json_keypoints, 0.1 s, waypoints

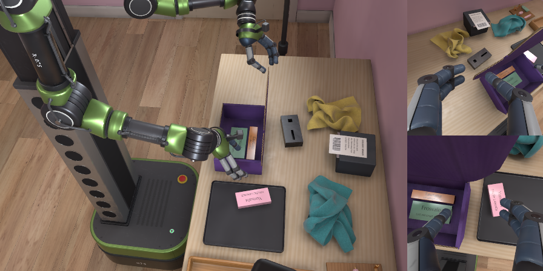R 462 -147 115, 50 7 -86, 21 -98 5, 89, tips 0 -54 146, 12 53 147, -12 53 147. L 528 175 217, 54 -42 -73, -56 -82 6, 36, tips 0 27 145, 12 -26 147, -12 -26 147. Base. Camera 546 -830 1175, -16 58 -80, 99 15 -9
{"right": {"points": [401.7, -154.7, 218.8, 450.2, -93.2, 112.6, 473.5, -200.1, 117.9], "thumb": [0.0, -53.9, 145.9], "index": [11.5, 52.7, 146.9], "middle": [-11.5, 52.6, 146.7]}, "left": {"points": [462.7, 225.8, 303.8, 511.9, 151.8, 218.4, 543.4, 197.8, 215.0], "thumb": [0.0, 26.9, 145.3], "index": [11.5, -26.1, 146.6], "middle": [-11.5, -26.1, 146.6]}, "base": [0.0, 0.0, 0.000]}

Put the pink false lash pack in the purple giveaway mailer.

{"right": {"points": [423.8, -210.4, 202.6, 467.0, -150.0, 95.2, 498.6, -247.9, 102.3], "thumb": [0.0, -51.3, 145.9], "index": [11.5, 50.4, 146.9], "middle": [-11.5, 50.3, 146.7]}, "left": {"points": [462.8, 225.1, 304.8, 511.7, 151.5, 218.9, 543.3, 197.8, 215.6], "thumb": [0.0, 26.7, 145.0], "index": [11.5, -26.3, 146.2], "middle": [-11.5, -26.3, 146.2]}, "base": [-0.1, -0.2, 0.000]}
